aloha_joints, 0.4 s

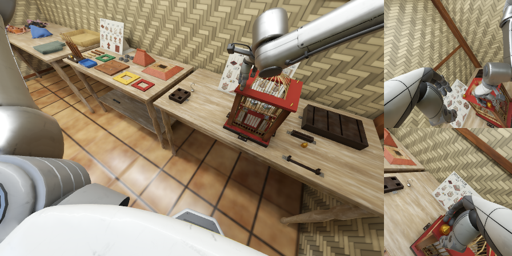R joints 129 41 -122 113 76 -48 103, 664 -25 286, 0 -2 -100, 100 0 0, 33, tips 14 25 134, 26 74 135, 7 74 135, -11 45 65. L joints 108 74 -63 101 113 -58 11, 634 151 581, 22 -26 -94, -60 72 -34, 42, tips 14 -22 134, 25 -80 135, 7 -80 135, -11 -80 131. Torso joints 670. Base. Camera 129 26 584, 61 20 -77, 31 -95 0
[1.892, 1.293, -1.101, 1.765, 1.968, -1.004, 0.190, 0.40, 0.014, -0.022, 0.134, 0.025, -0.080, 0.135, 0.007, -0.080, 0.135, -0.011, -0.080, 0.131, 2.247, 0.715, -2.137, 1.965, 1.328, -0.830, 1.796, 0.32, 0.014, 0.025, 0.134, 0.026, 0.074, 0.135, 0.007, 0.074, 0.135, -0.011, 0.045, 0.065, 0.670, 0.000, 0.000, 0.000]

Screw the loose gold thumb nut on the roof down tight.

[1.891, 1.293, -1.101, 1.765, 1.968, -1.004, 0.189, 0.40, 0.013, -0.022, 0.134, 0.025, -0.080, 0.135, 0.007, -0.080, 0.135, -0.011, -0.081, 0.131, 2.151, 0.857, -2.075, 1.921, 1.547, -0.452, 0.857, 0.29, 0.014, 0.028, 0.134, 0.025, 0.075, 0.135, 0.007, 0.074, 0.136, -0.011, 0.044, 0.071, 0.671, 0.000, 0.000, 0.000]
